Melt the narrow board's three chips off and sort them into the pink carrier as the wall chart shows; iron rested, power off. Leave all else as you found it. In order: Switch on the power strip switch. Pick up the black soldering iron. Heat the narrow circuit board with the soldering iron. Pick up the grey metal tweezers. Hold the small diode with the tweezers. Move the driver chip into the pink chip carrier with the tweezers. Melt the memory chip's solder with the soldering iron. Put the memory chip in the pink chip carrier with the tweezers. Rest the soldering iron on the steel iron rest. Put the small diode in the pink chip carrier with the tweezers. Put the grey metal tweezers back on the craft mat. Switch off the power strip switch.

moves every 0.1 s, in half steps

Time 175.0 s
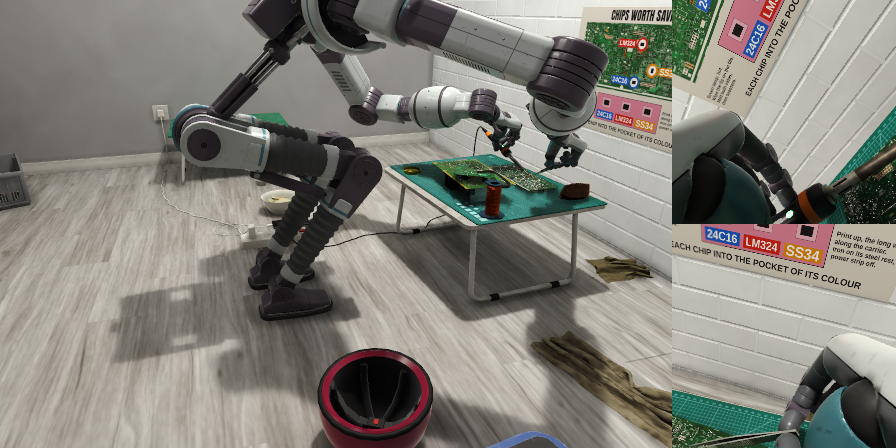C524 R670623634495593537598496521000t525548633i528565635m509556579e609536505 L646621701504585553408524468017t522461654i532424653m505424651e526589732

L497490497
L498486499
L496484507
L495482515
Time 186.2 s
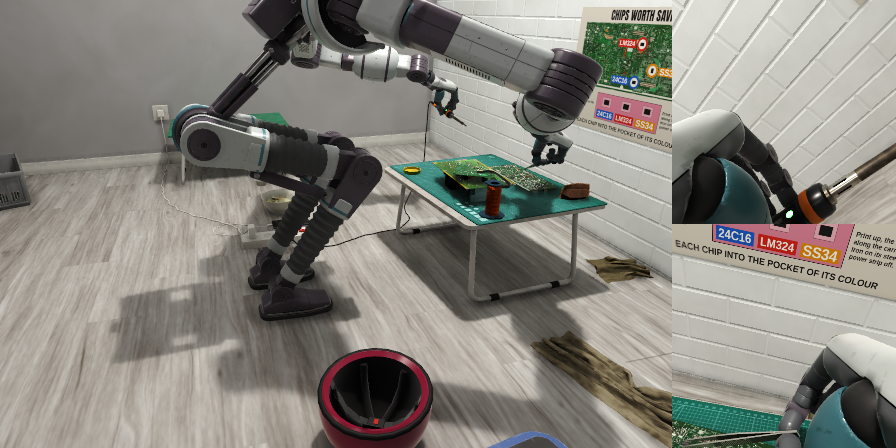C524 R665625651499593536599496514000t524548633i528565635m509556579e614542519 L614608798513593536409525468017t522461654i532424653m505424651e469544778

R430494575492504498500e516526562
R429494574494504498500e516524568
R431494573494504500500e514522569
R431494573492502498500e512524575
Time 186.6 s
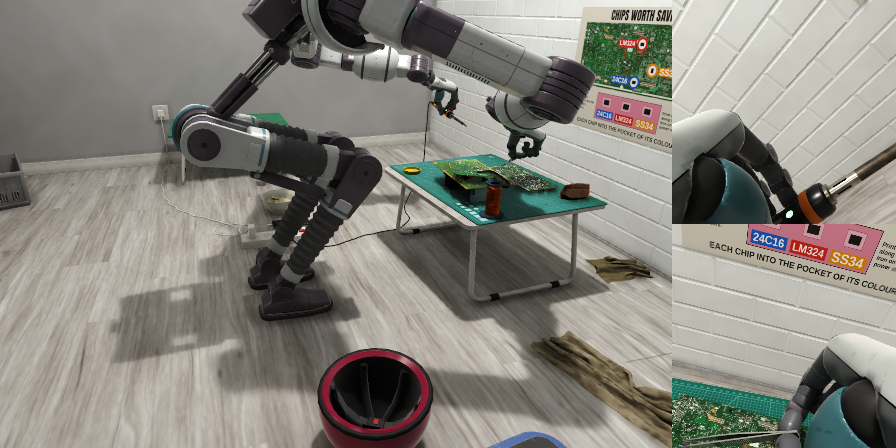C524 R651623666501595532599496511000t524548633i528565635m509556579e617547532 L614608798513593536409525468017t522461654i532424653m505424651e469544778

R431494573492502498500e510524581
R431494573494502498500e509522585
R433494573494504498500e507522586
R435494568494504500500e505520585
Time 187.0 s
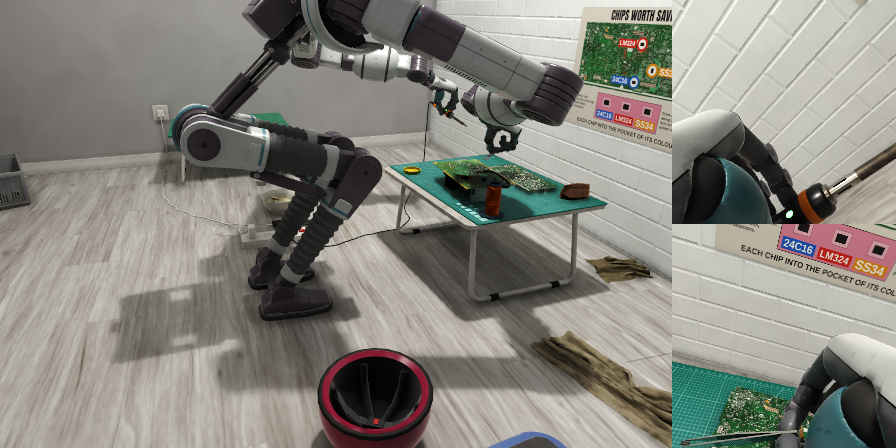C524 R637622681503596528599495509000t524548633i528565635m509556579e619552549 L614608798513593536409525468017t522461654i532424653m505424651e469544778

R445498556494502500500e500516573
R460500542e499512556
R478508524496500499500
R491514508
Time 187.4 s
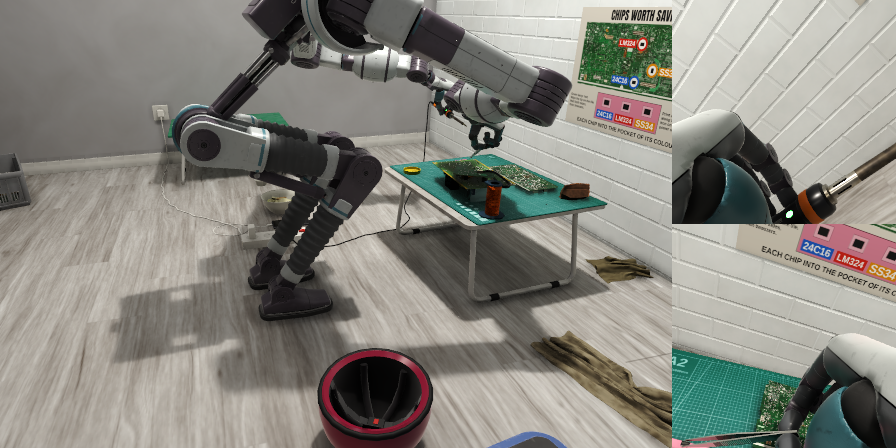C524 R628622690503597524600495508000t524548633i528565635m509556579e619555561 L614608798513593536409525468017t522461654i532424653m505424651e469544778

R499512502500500500500
hold
hold
hold
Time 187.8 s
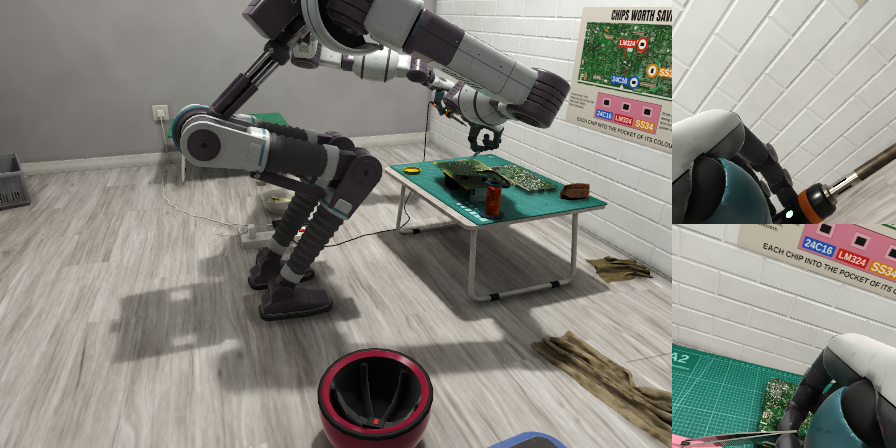C524 R628624690503597524600495508000t524548633i528565635m509556579e619556561 L614608798513593536409525468017t522461654i532424653m505424651e469544778

hold
hold
hold
hold
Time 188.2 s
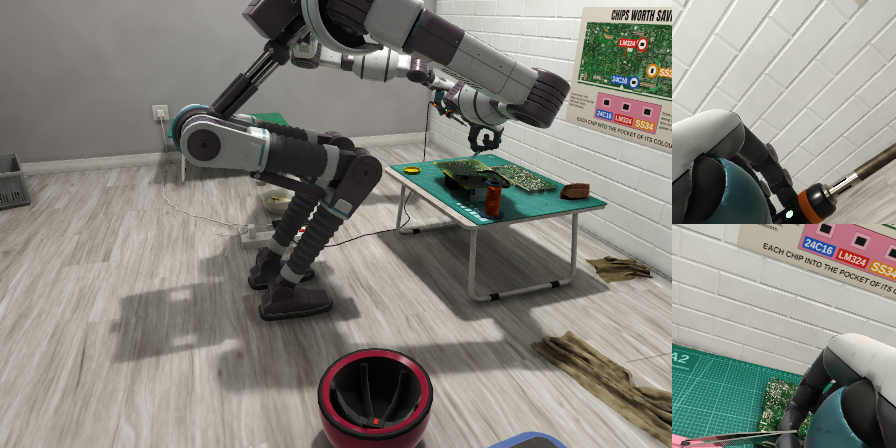C524 R628624690503597524600495508000t524548633i528565635m509556579e619556561 L614608798513593536409525468017t522461654i532424653m505424651e469544778

hold
R498504508500498500500
R498510514
R498514514500496500500
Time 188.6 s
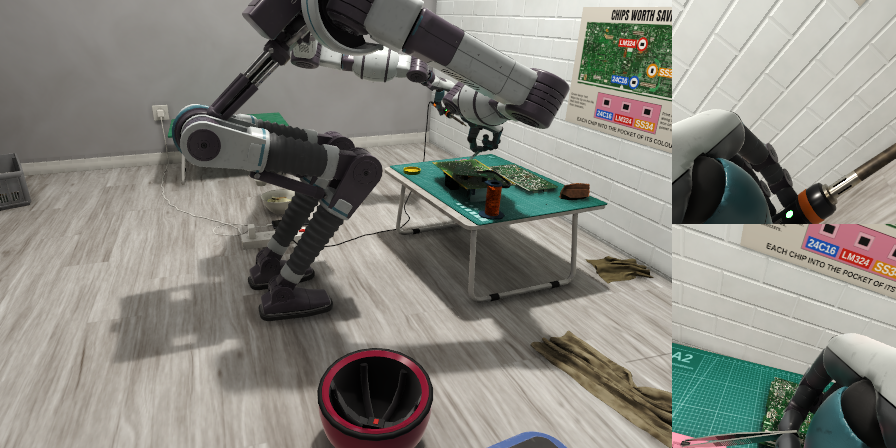C524 R627625691503597524599495509000t524548633i528565635m509556579e618557563 L614608798513593536409525468017t522461654i532424653m505424651e469544778

R497512510
R499510504
R499508502
hold
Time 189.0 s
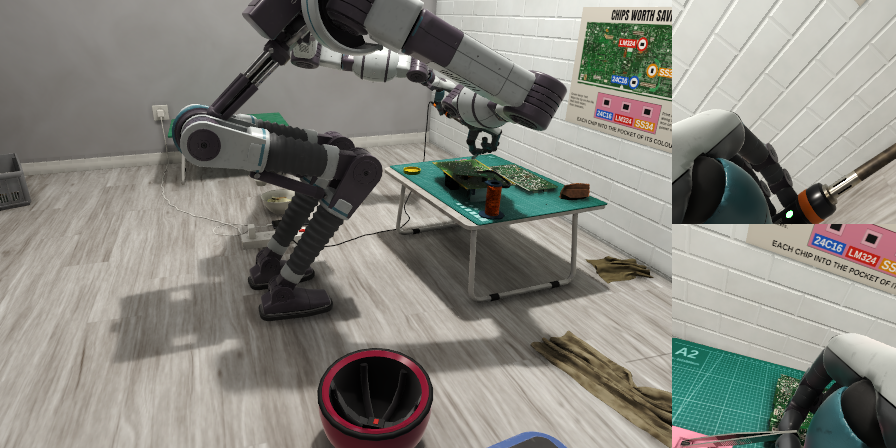C524 R627627692503597524599495511000t524548633i528565635m509556579e618558564 L614608798513593536409525468017t522461654i532424653m505424651e469544778

hold
hold
hold
R500500500t502508497i501493497
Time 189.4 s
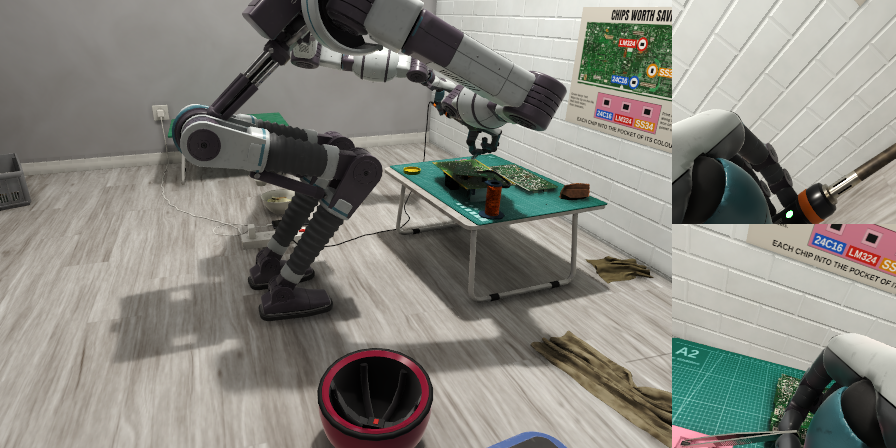C524 R627627693503597524599495511000t524548633i528565635m509556579e618558564 L614608798513593536409525468017t522461654i532424653m505424651e469544778

Rt502506498i501495498m500500499
Rt502504498i501497498
Rt501503498i500498498
Rt501502499i500498499m500500502
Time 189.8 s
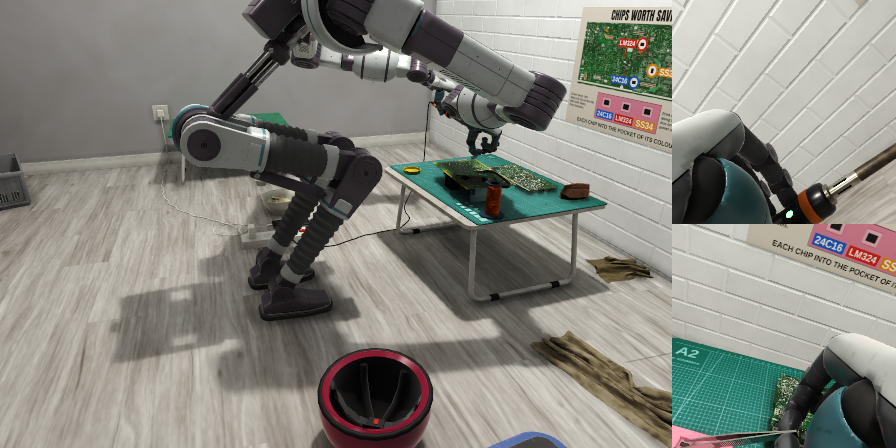C524 R627628693503597524599495511000t525547633i528566635m509556578e618558564 L614608798513593536409525468017t522461654i532424653m505424651e469544778

Ri500498499m500500504
R501498498t500501500i500498500m500499505
R501498496i500499499m500499505
R502498492m500499504
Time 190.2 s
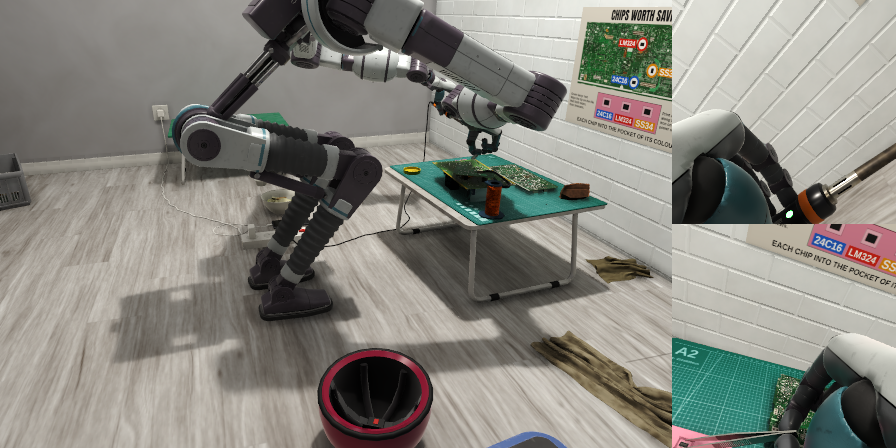C524 R627627692503597524599495511000t525547634i528566636m509555583e618558563 L614608798513593535409525468017t522461654i532424653m505424651e469544778

R502498492m500500504e502492492
R503496490m500500503e503490490
R503496490t500501499m500500503e503494490
hold
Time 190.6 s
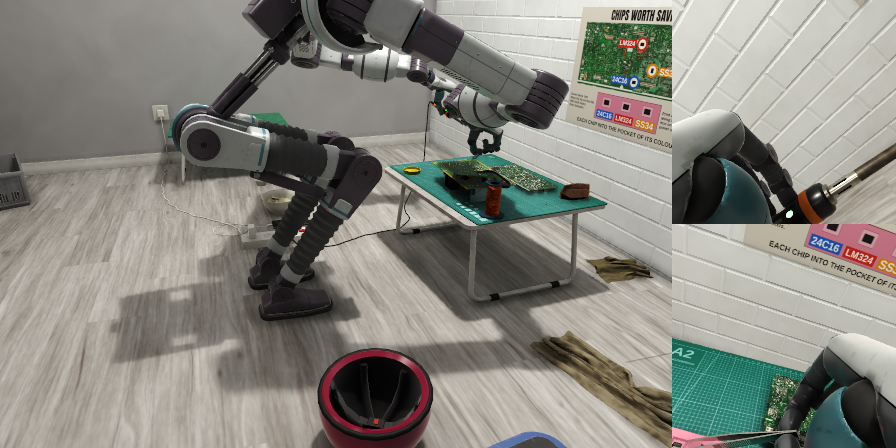C524 R628627690503597524599495511000t524547634i528567635m509554587e618557561 L614608798513593535409525468017t522461654i532424653m505424651e469544778

Ri500499500m500500502
hold
hold
Rt501503499i501497498
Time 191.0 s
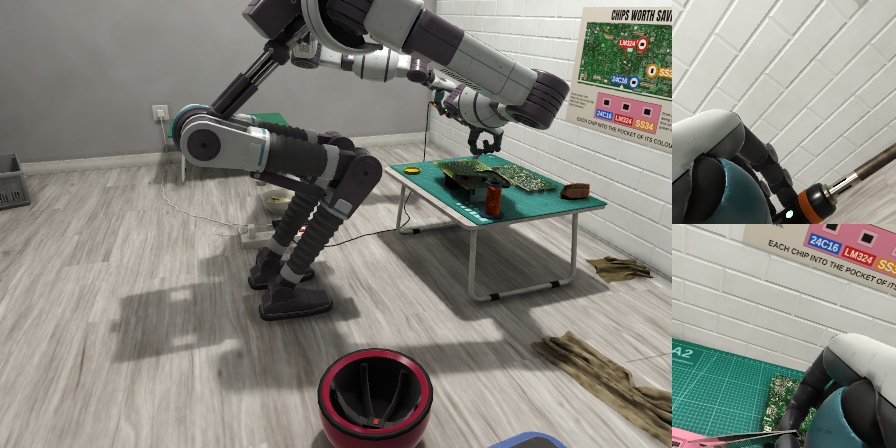C524 R628627690503597524599495511000t524547633i527567636m509554589e618557561 L614608798513593536409525468017t522461654i532424653m505424651e469544778

Rt501506498i501494497m500500498
Rt501509496i501491495m500500496
R500498500i501492496
R500486500m500500496
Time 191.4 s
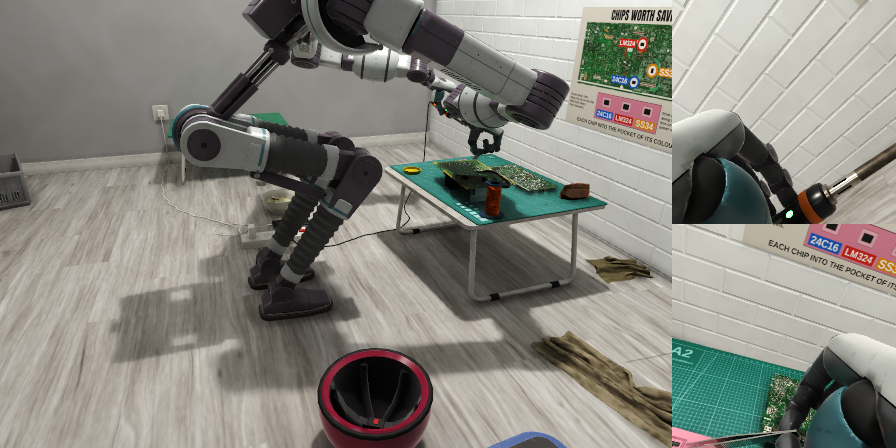C524 R628627690503597524599495511000t524548633i528565635m509554586e618557561 L614608798513593536409525468017t522461654i532424653m505424651e469544778

R501474496m500500496
R510470476502502501500e507482471
R522480450504504501500m500500496e505482445
R534492425506504502500e499484418
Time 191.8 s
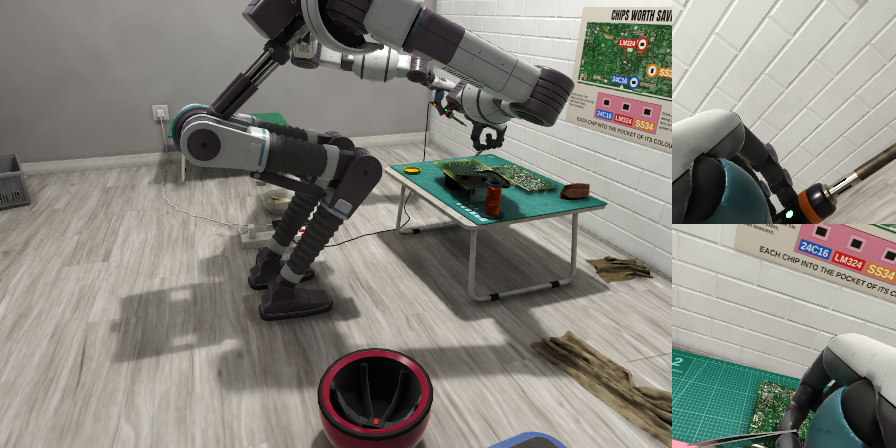C524 R630622685503597526599495509000t524548633i528565635m509554582e619554556 L614608798513593535409525468017t522461654i532424653m505424651e469544778

R541502410506506502500e491486401
R543506402508506502500m500501498e485486395
R543508402508506502500e480484395
R543510402508506502500e477482399
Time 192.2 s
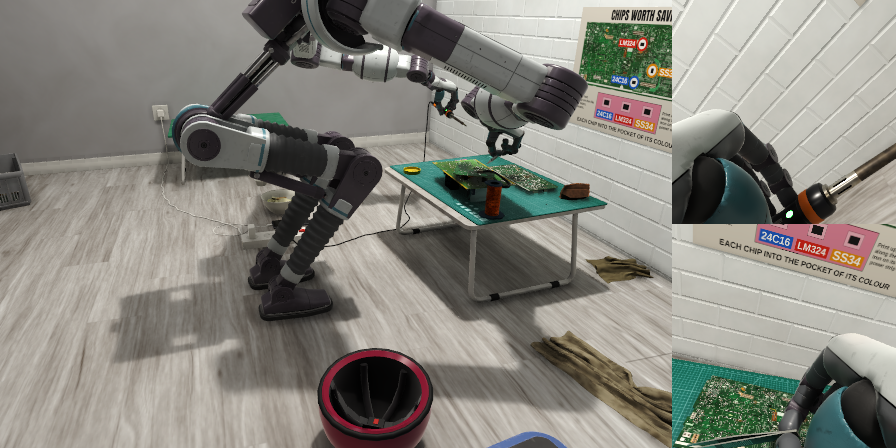C524 R638622666503595530600496505000t524548633i528565635m509555579e616551535 L614608798513593535409525468017t522461654i532424653m505424651e469544778

R545508403508506500500e474480404
R543508402508506500500e471480407
R543506404506506500500e469478413
R537506415506506502500e471480426
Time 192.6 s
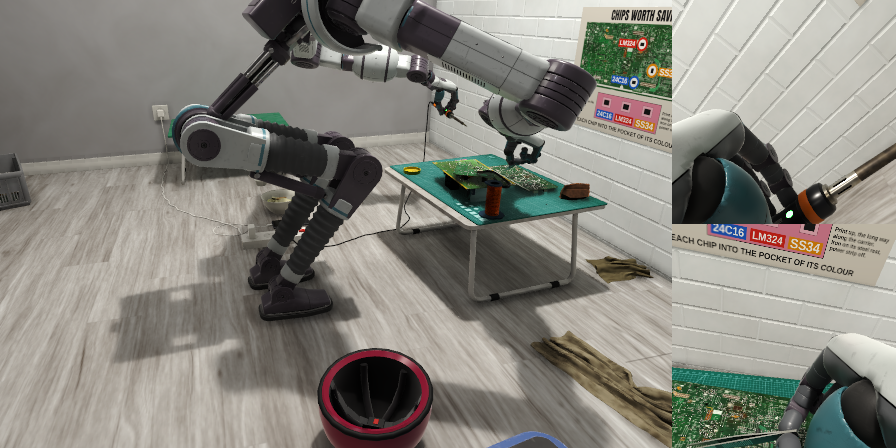C524 R647624646504594535600496500000t524548633i528565635m509555578e611547515 L614608798513593535409525468017t522461654i532424653m505424651e469544778

R530508432506506502500e474482442
R518514457
R508518482
R503514497
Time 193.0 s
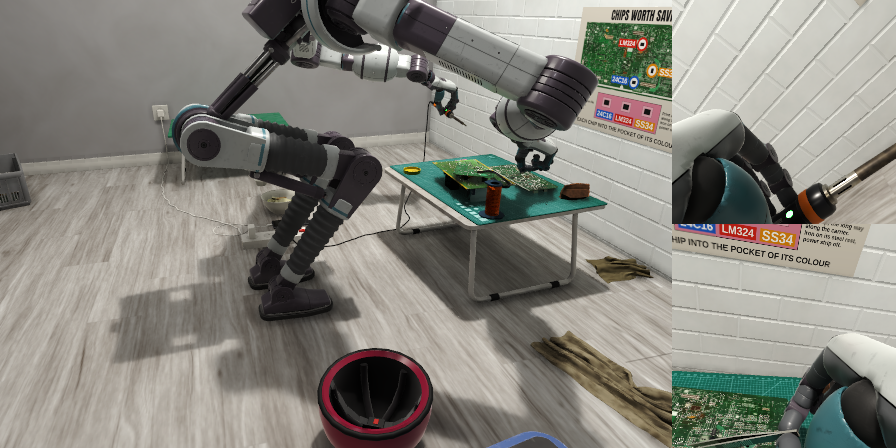C524 R652627636504593537600497498000t524548633i528565635m509555578e607545507 L614608798513593535409525468017t522461654i532424653m505424651e469544778

hold
hold
hold
R506500502500494500500t502505497i501495497
R512500502500490500500t502504498i501496498
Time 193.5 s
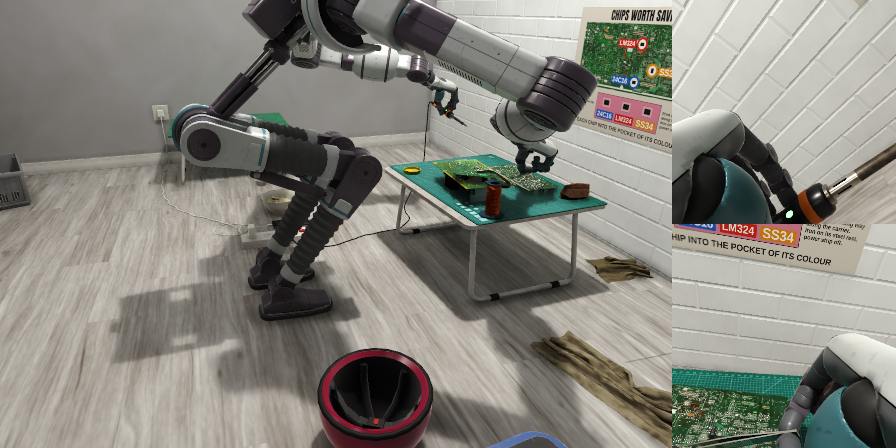C524 R652627637504593537600497499000t524548633i528565635m509555578e607545507 L614608798513593536409525468017t522461654i532424653m505424651e469544778

R510502501500492500500t501503499i500497499
Rt500502499i500498499m500500502
R500506500m500500503
R500508500i500499499m500499505
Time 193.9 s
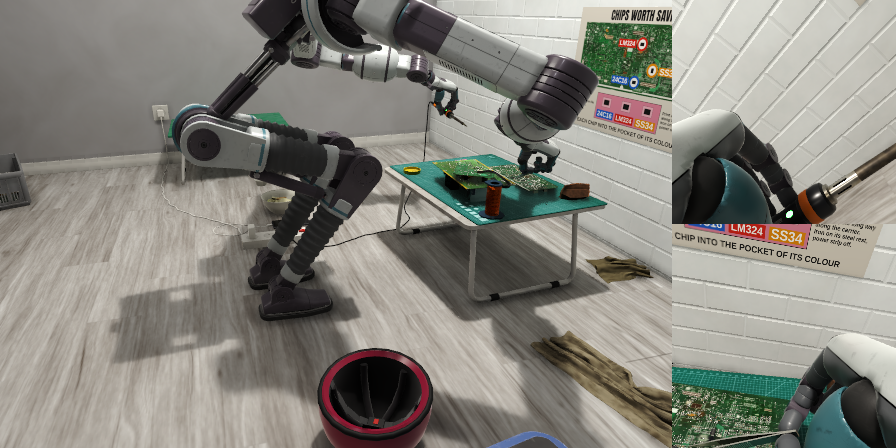C524 R653628637502593537600497503000t524547633i528566636m509555580e607544507 L614608798513593536409525468017t522461654i532424653m505424651e469544778

R500508500t500501499m500499505
R500506500m500499505
R500504500m500500504
Rm500500503
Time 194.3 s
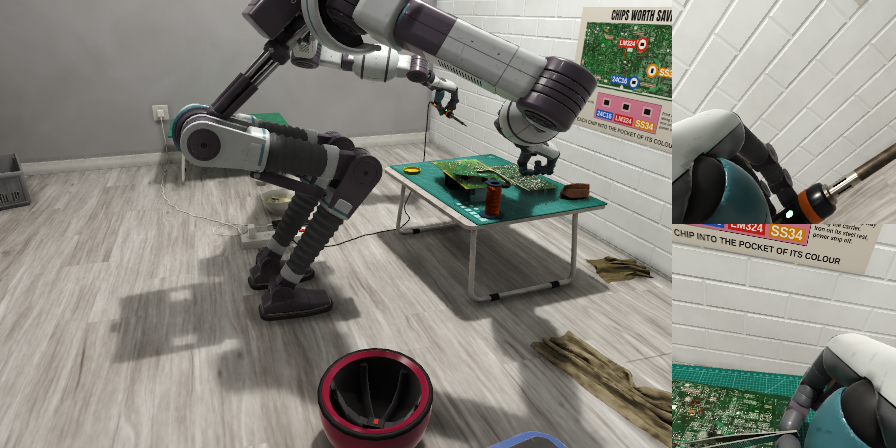C524 R653629637502593537600497503000t524547633i528566635m509554586e607545507 L614608798513593536409525468017t522461654i532424653m505424651e469544778

Ri500499500m500500503
Rt500501500
hold
Rm499500501
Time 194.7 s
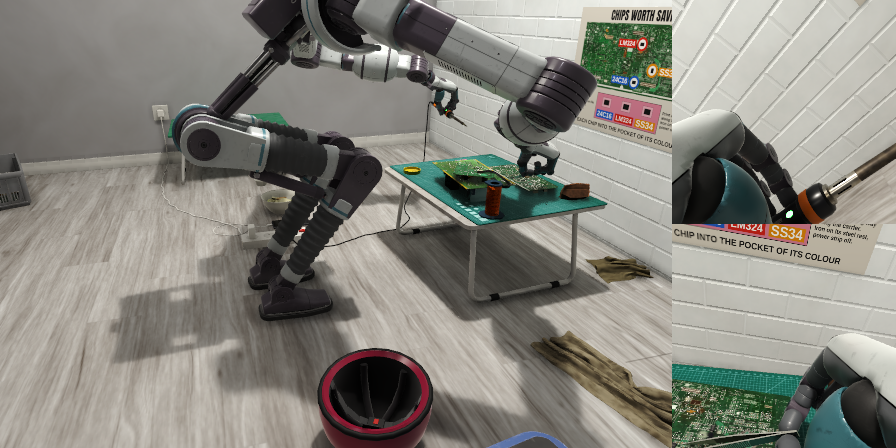C524 R653629637502593537600497503000t524546633i527567636m509554589e607545507 L614608798513593536409525468017t522461654i532424653m505424651e469544778

hold
R499500504500504500500
R496500507500506500500m500500501
R496502505500506500500
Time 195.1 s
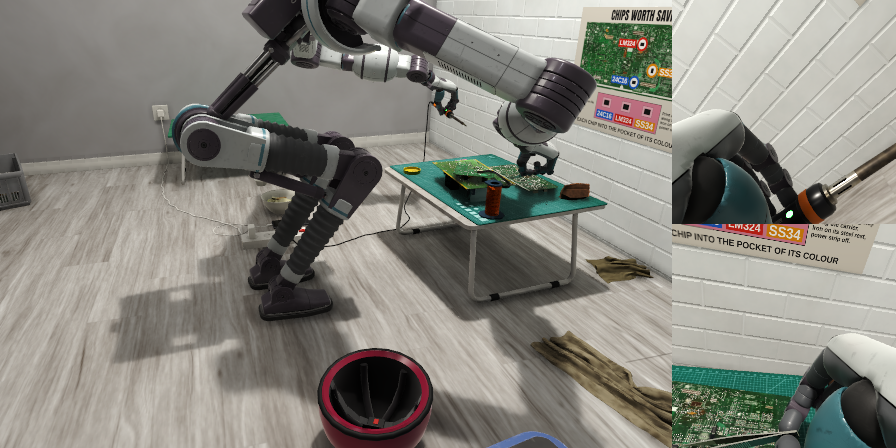C524 R653629638503593537600497500000t524546633i527567636m508554589e607546508 L614608798513593536409525468017t522461654i532424653m505424651e469544778

hold
hold
R500500500
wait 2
R501500503
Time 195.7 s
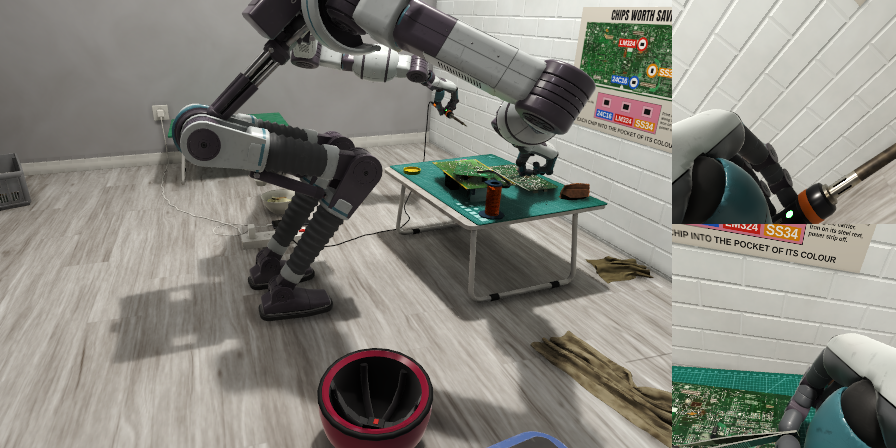C524 R653630638504593537600497499000t524546633i527567636m508554590e607547508 L614608798513593536409525468017t522461654i532424653m505424651e469544778

R501500504500502500500
R500500506
R498500506
R498500506
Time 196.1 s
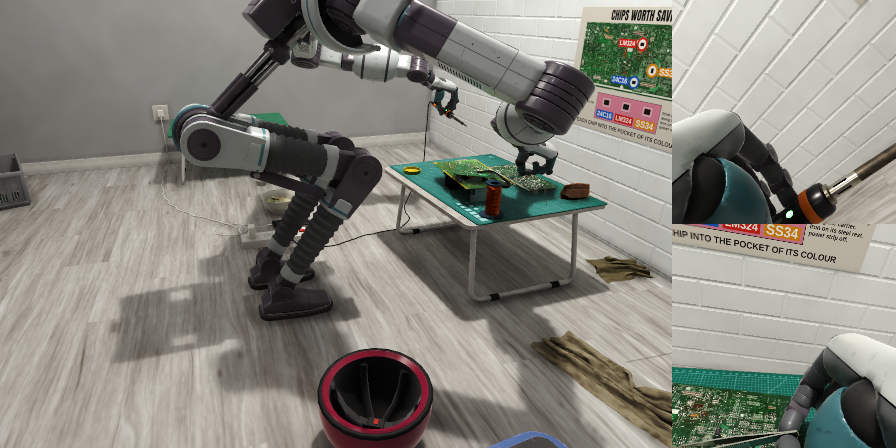C524 R653630639504593537600497498000t524546633i527567636m508554590e607547509 L614608798513593536409525468017t522461654i532424653m505424651e469544778

R498500506
hold
hold
hold
Rt501503499i501497498
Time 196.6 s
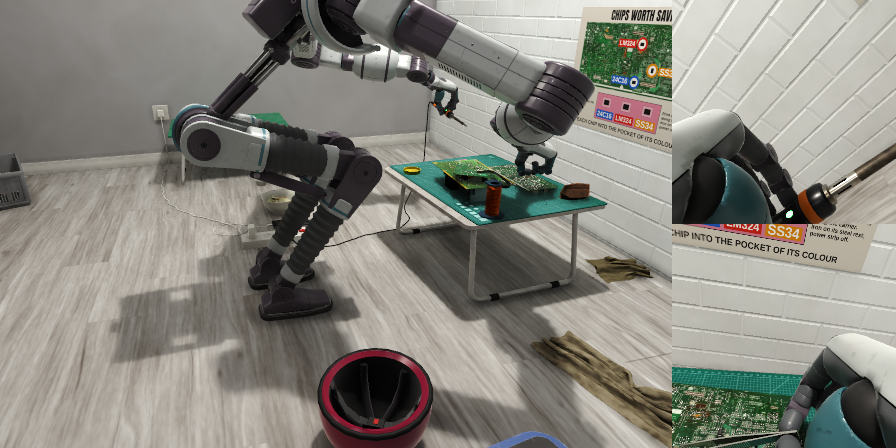C524 R653630639504593537600497498000t524546633i527567636m508554590e607548510 L614608798513593536409525468017t522461654i532424653m505424651e469544778

Rt501506498i501494497m500500498
Rt502508496i502492495m500500496
Ri501493496
Rt501508496m500500496
